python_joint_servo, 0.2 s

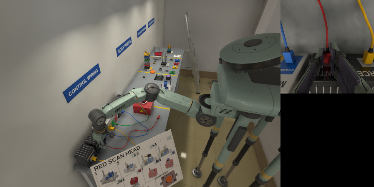R joints 6 106 -94 69 102 -90 61, 793 299 898, 8 0 -100, -1 100 0, 12. Torso joints 603. Base. Camera 375 703 1672, 29 -74 -61, -95 -32 -5
arm.servo_j([0.108, 1.855, -1.644, 1.196, 1.788, -1.572, 1.067])
arm.gripper.move(0.012)
torso.move(0.603)
base.move(0.000, 0.000, 0.000)

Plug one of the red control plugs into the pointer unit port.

arm.servo_j([0.112, 1.856, -1.643, 1.200, 1.788, -1.571, 1.069])
arm.gripper.move(0.000)
